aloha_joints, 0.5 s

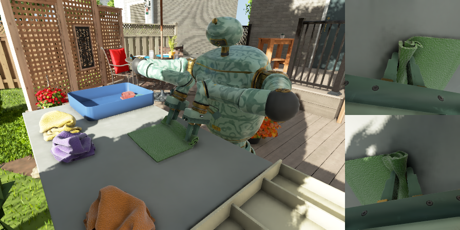R joints 115 22 -98 134 -145 114 168, 429 -73 821, 35 -7 -93, -93 6 -36, 18. L joints 112 35 -95 132 104 -104 33, 463 101 820, 31 -4 -95, 94 -13 31, 18. Torso joints 152. Base. Camera 975 620 1232, -58 -72 -39, -78 62 1
[1.947, 0.615, -1.661, 2.310, 1.814, -1.814, 0.581, 0.16, 2.004, 0.392, -1.713, 2.338, -2.535, 1.998, 2.931, 0.16, 0.152, 0.000, 0.000, 0.000]

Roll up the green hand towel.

[1.950, 0.611, -1.665, 2.311, 1.811, -1.820, 0.587, 0.08, 2.003, 0.393, -1.713, 2.333, -2.536, 1.999, 2.933, 0.12, 0.152, 0.000, 0.000, 0.000]
